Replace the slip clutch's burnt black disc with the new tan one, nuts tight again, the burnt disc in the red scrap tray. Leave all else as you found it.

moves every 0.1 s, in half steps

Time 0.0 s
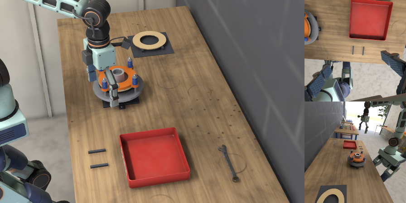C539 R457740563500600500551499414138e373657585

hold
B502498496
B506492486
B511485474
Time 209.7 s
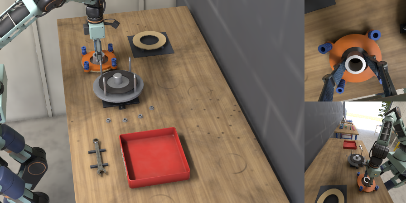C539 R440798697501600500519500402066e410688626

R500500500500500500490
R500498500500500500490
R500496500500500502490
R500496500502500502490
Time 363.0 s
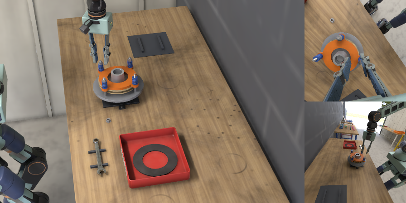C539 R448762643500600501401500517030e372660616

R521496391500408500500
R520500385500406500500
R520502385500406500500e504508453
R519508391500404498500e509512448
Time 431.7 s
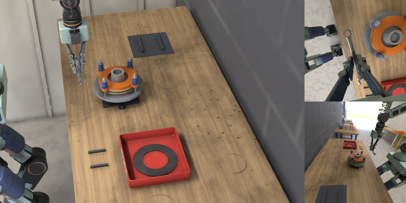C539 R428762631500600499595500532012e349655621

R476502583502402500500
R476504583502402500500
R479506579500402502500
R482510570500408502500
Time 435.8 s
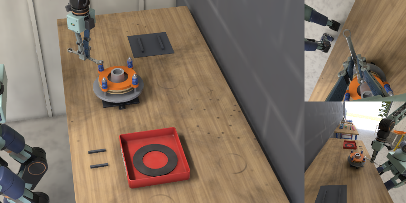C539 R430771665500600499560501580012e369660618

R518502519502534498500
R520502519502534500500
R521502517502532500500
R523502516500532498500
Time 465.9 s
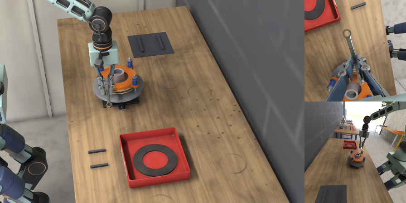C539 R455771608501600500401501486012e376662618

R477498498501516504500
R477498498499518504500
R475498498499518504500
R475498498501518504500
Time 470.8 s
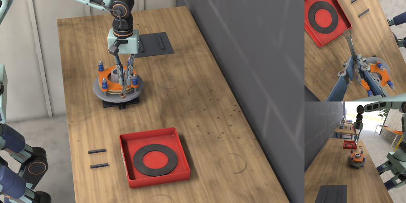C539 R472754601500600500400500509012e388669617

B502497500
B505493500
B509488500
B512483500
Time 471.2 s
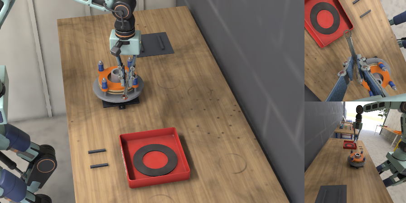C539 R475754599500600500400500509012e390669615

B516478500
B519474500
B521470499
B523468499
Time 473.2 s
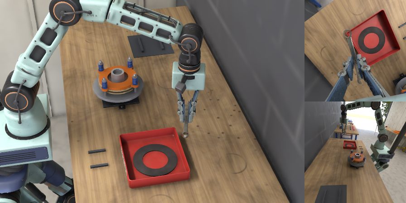C539 R522754553500600500400500509012e438669570

hold
R514502497500498500500
R534506496500494500500
R570512493500486500500
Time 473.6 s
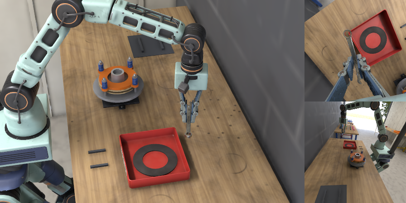C539 R525755552500600500400500507012e441671569

R598516490500480500500
R606518489500478500500
R599518488502480498500
R586522491501484496500
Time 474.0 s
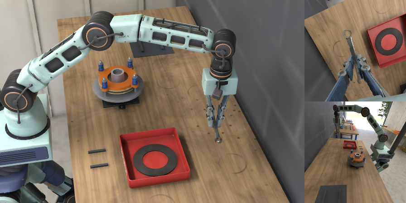C539 R547758550499600500400499492012e461690565

R570534491500486498500
R556548494500488498500
R534574498
R514600499
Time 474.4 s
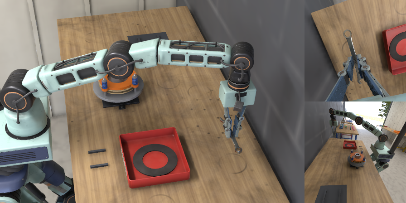C539 R558770549499600500401499484012e473710562

R502610500
R500612500
R498584500
R498556502
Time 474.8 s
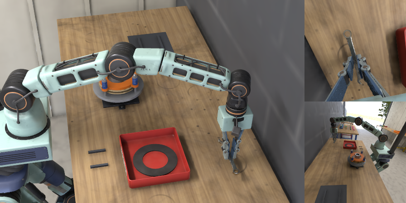C539 R559793549500600500401500484012e473711563

R500532500
R500520500500498500500
R500508500
hold
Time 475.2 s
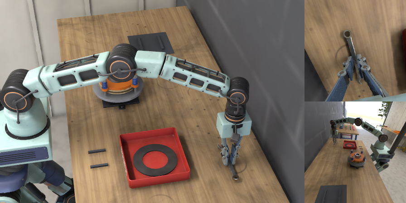C539 R559798549500600500401500483012e474713563

hold
R498502500
R498506500
R500508500
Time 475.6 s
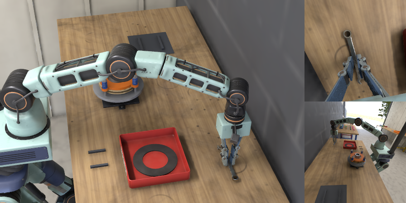C539 R559799549500600500401500483012e474713563

R500510500
R500510500
R500500500
hold
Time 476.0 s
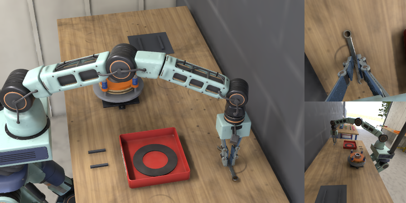C539 R559799549500600500401500483012e474713563

hold
hold
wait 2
R500500500500500500515
hold
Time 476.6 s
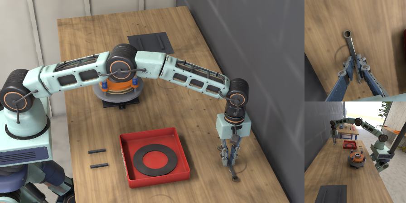C539 R559799549500600500401500483015e474713563

hold
hold
hold
hold
R500490500
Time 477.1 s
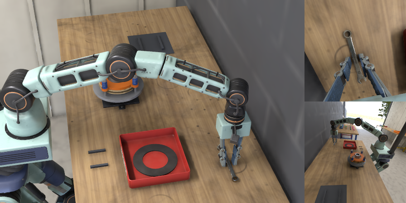C539 R559799549500600500401500483027e474713563

R500474500
R500448500
R498430500
R494422501
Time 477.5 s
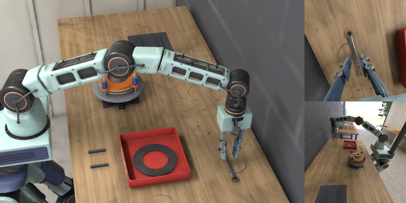C539 R559789549500600500401500483028e473709563

R488418502
R476414502
R466410504
R460408505
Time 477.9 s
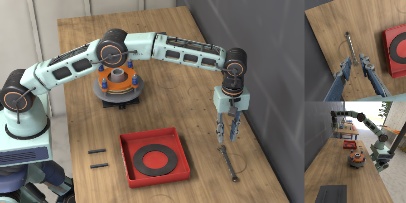C539 R554770549501600500401500483028e467698564

R460414505
R470434503
R480458504
R492480501
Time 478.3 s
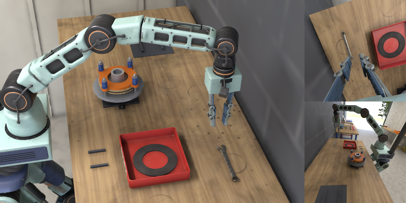C539 R547755551501600500401501483028e460689566

hold
hold
hold
hold
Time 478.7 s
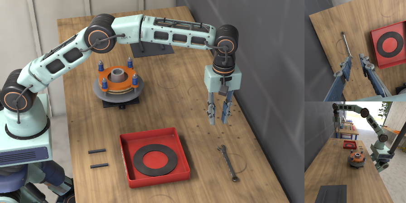C539 R547754551500600500401500483028e460689565

R500500500
hold
hold
hold
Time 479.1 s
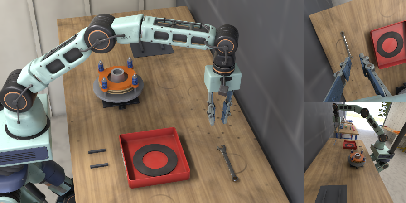C539 R546754551500600500401500483028e460689565

hold
hold
hold
hold
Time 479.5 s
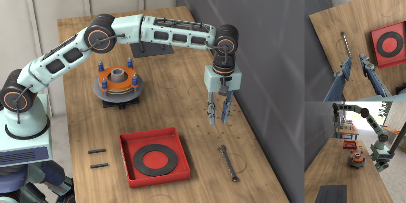C539 R546754551500600500401500483028e460689565

done
